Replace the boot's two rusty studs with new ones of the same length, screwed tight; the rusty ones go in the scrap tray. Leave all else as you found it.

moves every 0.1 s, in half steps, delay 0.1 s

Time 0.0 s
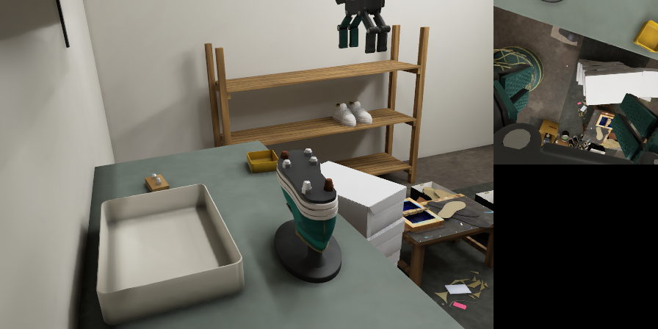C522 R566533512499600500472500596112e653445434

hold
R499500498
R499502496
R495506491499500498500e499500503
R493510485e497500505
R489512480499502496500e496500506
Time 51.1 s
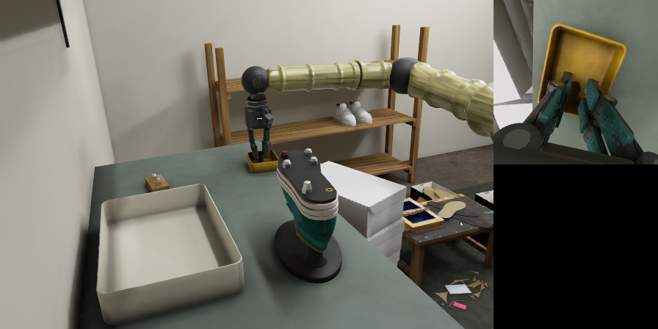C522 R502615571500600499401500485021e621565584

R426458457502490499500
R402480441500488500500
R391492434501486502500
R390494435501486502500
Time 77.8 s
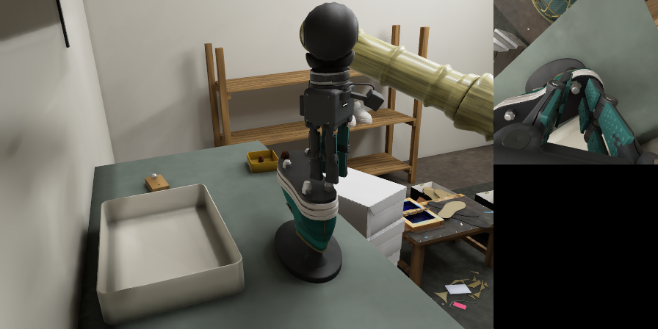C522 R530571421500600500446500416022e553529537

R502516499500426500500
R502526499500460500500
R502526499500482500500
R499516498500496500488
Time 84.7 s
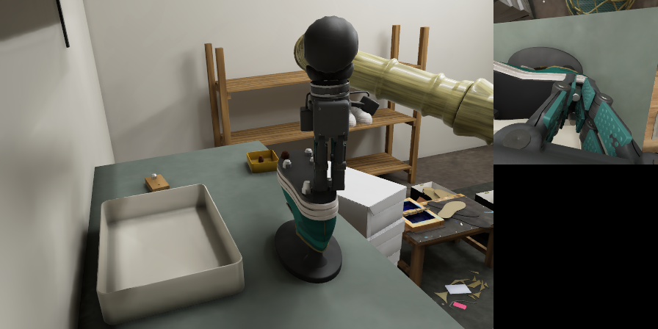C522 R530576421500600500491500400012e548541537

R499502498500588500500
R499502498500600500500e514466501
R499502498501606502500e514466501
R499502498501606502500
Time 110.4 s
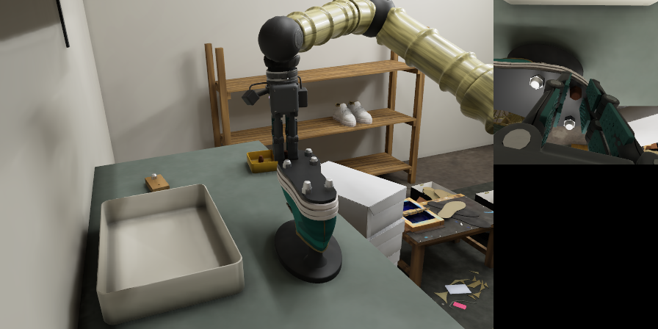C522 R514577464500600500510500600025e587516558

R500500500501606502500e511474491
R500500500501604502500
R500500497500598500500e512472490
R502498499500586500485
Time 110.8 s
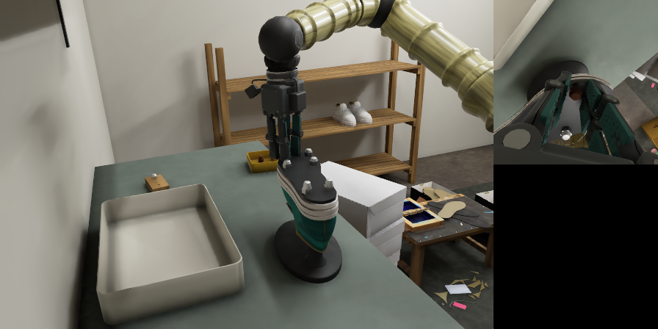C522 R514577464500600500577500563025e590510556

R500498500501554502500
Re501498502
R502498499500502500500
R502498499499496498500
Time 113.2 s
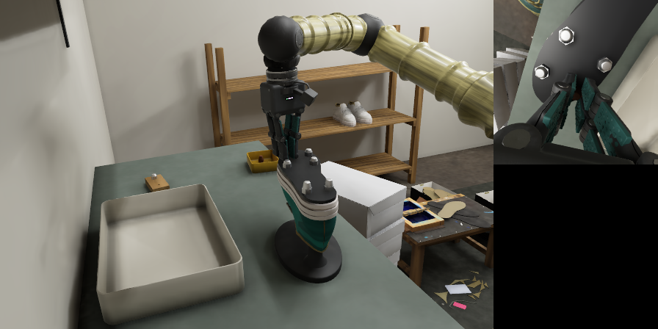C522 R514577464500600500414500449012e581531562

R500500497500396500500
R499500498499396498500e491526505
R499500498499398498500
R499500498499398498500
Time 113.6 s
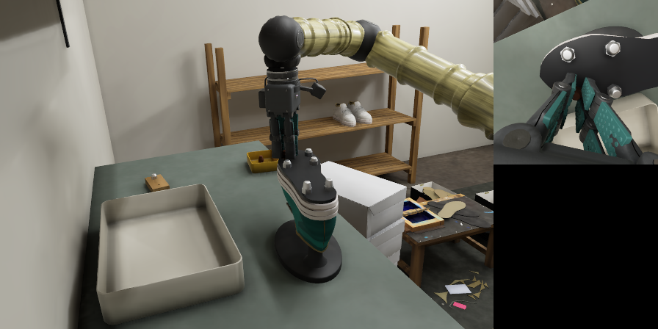C522 R514577464500600501474501403012e580535563

R499500498499396498500e494518502
R499500498499398498500
R499500498499404498500e491522502
R500500497500436500500
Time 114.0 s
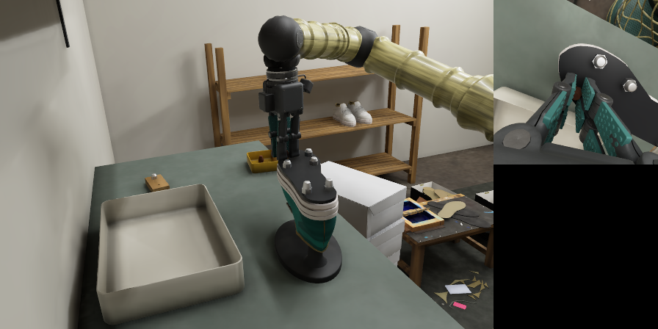C522 R514576464500600500549500413012e578538563

hold
hold
R499500498499500498500
hold
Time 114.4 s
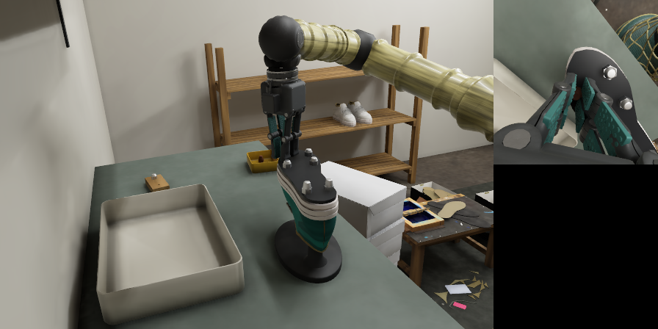C522 R514576464500600501571500430012e577540563

hold
R500500497500500500513
hold
hold
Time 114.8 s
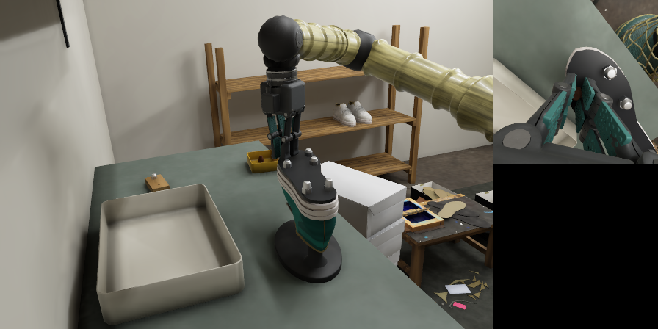C522 R514576464500600500572500430013e577540563

R500500500
R500500500500506500500
R500500500501540502500
R500498500501580502500e506488501
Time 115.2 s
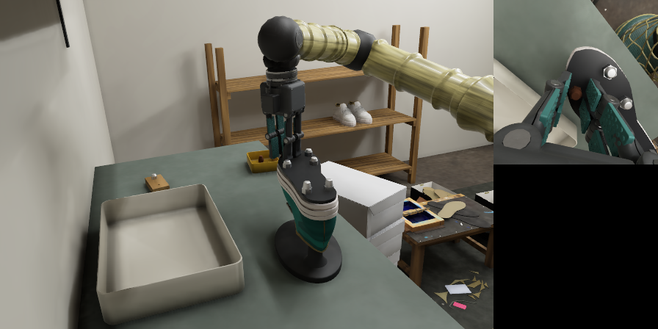C522 R514577463501600500571500429025e577540563

R502498499501598502500
R502500499500604500500e507484499
R500498497498604501500
R500500500501604502500e509482498
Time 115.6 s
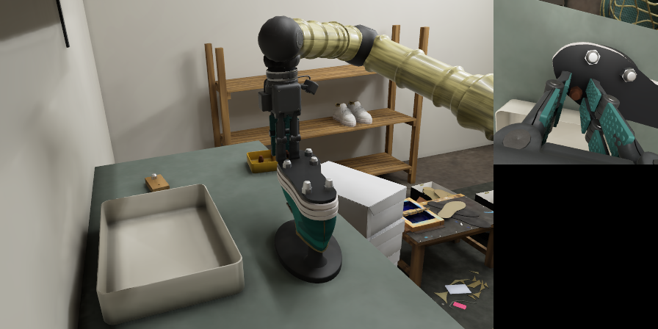C522 R514577464500600500511500401025e579537563

R500498500501602502500
R500500497501602502500e506482498
R502498499501604502500
R500500500500604500500e509482498
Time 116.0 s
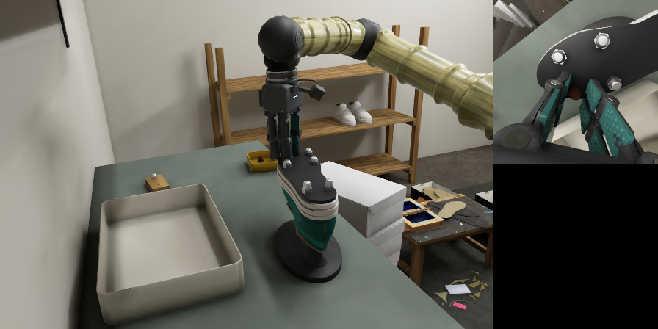C522 R514577463500600500438500421025e581533562

R500498500500604500500
R499500498501602502500e506484498
R500498497501602502500
R502500499501604502500
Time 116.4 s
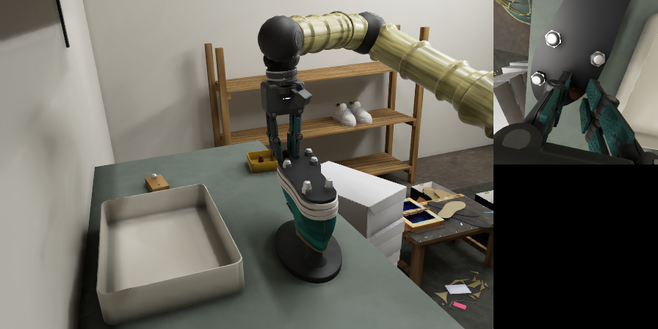C522 R514576464500600500401500487025e582529562

R502498499501602502500e509478495
R500498497500602500500
R500500500500602500500e507482496
R500498500501602502500
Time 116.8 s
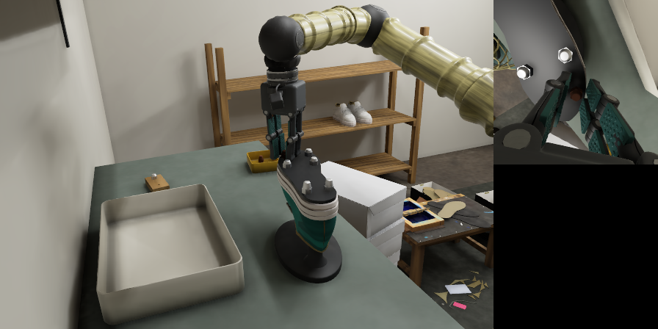C522 R514577463500600500421500561025e584523560

R502500499501604502500e511476494
R502500499501604502500
R500500500500602500500e509476492
R499498498500604500500
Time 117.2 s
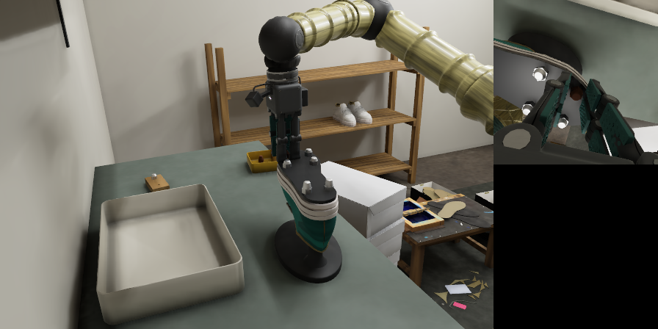C522 R514577464500600500486500599025e587518559

R499498498501604502500e509474492
R500498497501606502500
R502500499501606502500e512472490
R500500500501600502500
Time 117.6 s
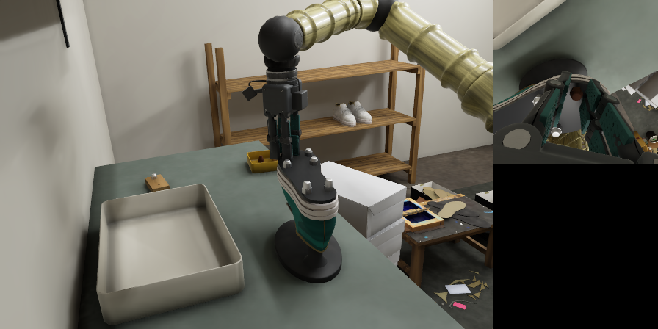C522 R514577463500600500560500580025e589512557

R500500500500590500485e510476490
R502498499500560500500
R500498500500524500500
hold
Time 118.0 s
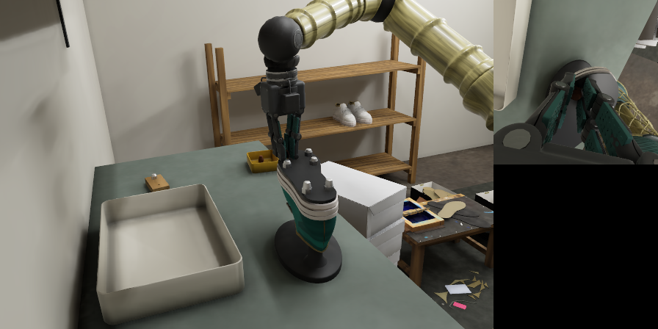C522 R514577463500600500596500529012e591507555

hold
R500498500500472500497
R500498500500432500500e492522509
R500498500500406500500
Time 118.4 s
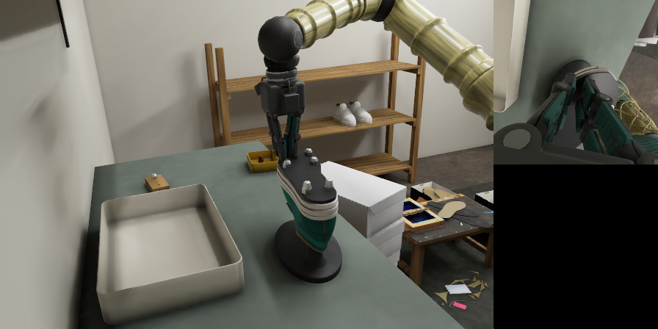C522 R514577464501600500594500534012e591507555

R500498500500396500500e487534513
R499498498500394500500
R499498498499396498500e488530510
R499498498499396498500
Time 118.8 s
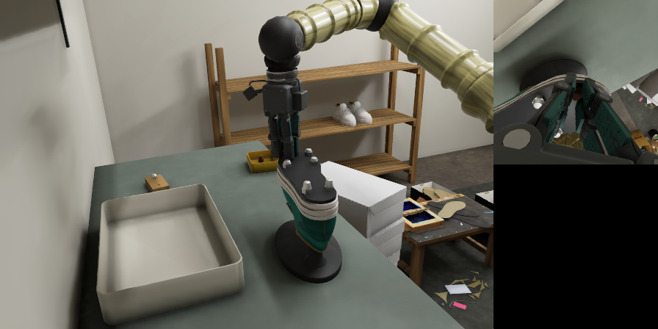C522 R514577464500600500546500589012e588514558

R499498498499396498500e489526509
R502498499500398500500e488530510
R500498497500398500500
R499498498499396498500e489524506
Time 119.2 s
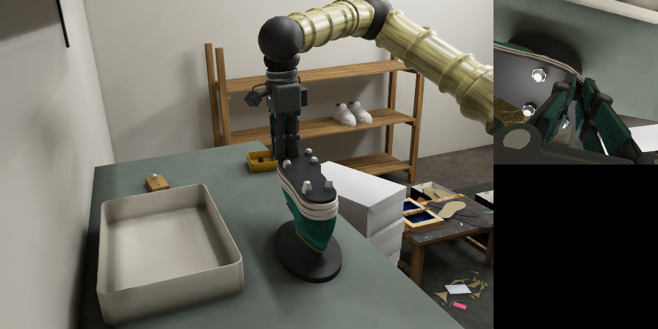C522 R514577464500600500470500595012e586520560

R499498498499396498500
R499498498499396498500e492524506
R500498497499396498500
R500498497499396498500e491524505
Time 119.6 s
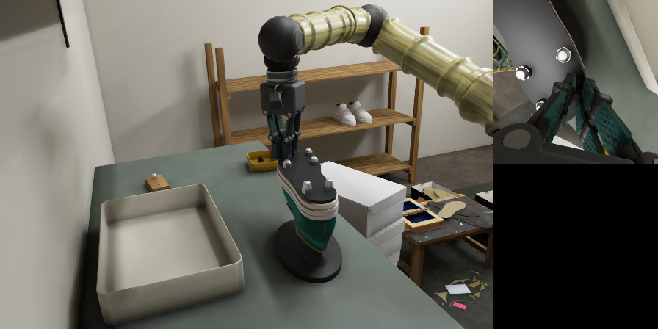C522 R514577464500600500412500547012e584525561

R500500497500396500500
R500500497500398500500e491522505
R499500498499398498500
R499500498499396498500e491524505
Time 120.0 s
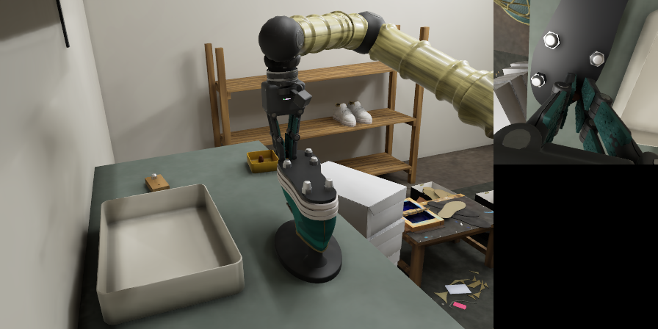C522 R514577464500600501404500472012e582529562

R500500497499396498500
R500500497499396498500e493522504
R500500497499396498500
R499500498499398498500e491522502
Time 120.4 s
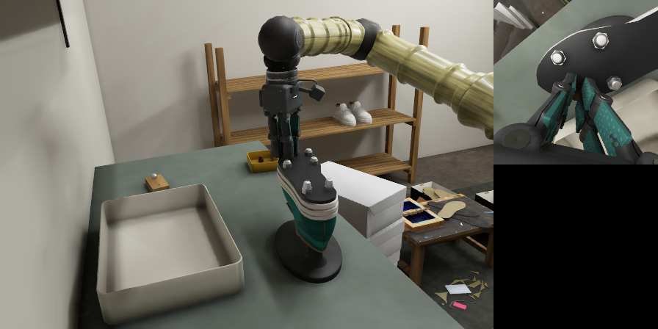C522 R514577464500600500452500412012e580534562

R499500498499396498500
R499500498499396498500e491522502
R500500497499396498500
R499500498499398498500e491522502
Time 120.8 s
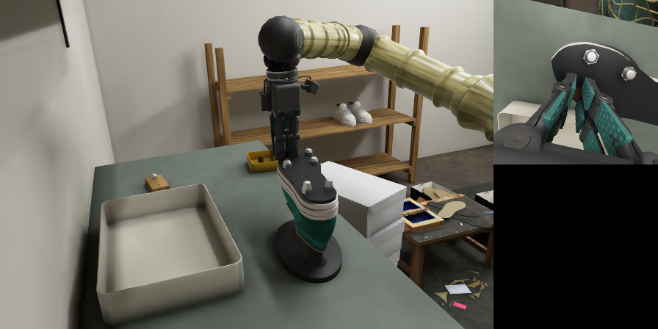C522 R514577464500600500527500404012e578538563

R500500497500430500500
R499500498500470500500
hold
hold
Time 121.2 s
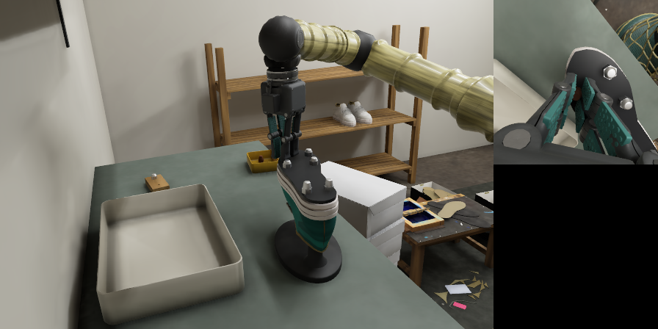C522 R514577464500600501571500430012e577541563

R499500498500502500513
hold
hold
hold
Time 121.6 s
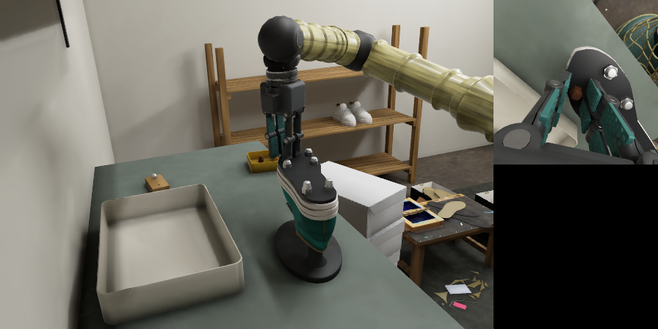C522 R514577463500600500571500430025e577541563

hold
R502500499500530500500
R502500499500572500500
R502498499500598500500e508484501
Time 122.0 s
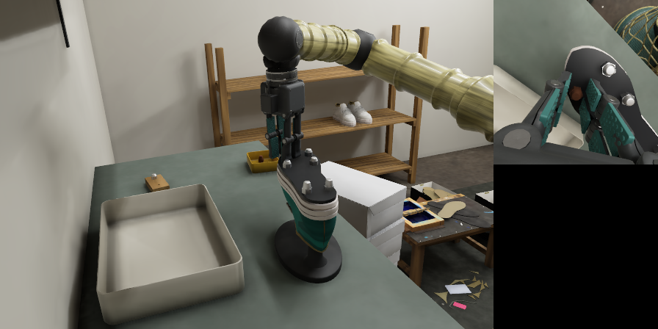C522 R514577464500600500559500419025e577540563

R502498499501602502500
R500500500501604502500e507484499
R500500500501604502500
R499498498501604502500e507482499
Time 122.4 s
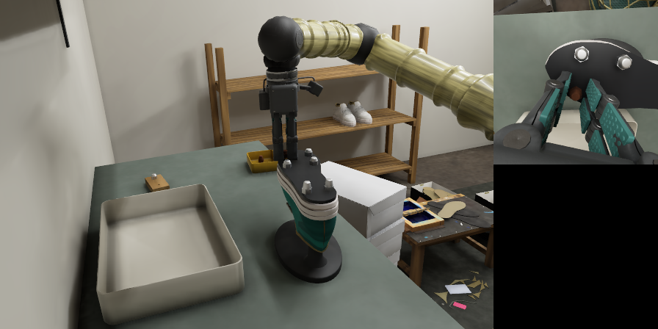C522 R514577464500600500485500401025e579536563

R500498497501604502500
R502500499500604500500e507484499
R502500499501602502500
R500500500501604502500e509482498
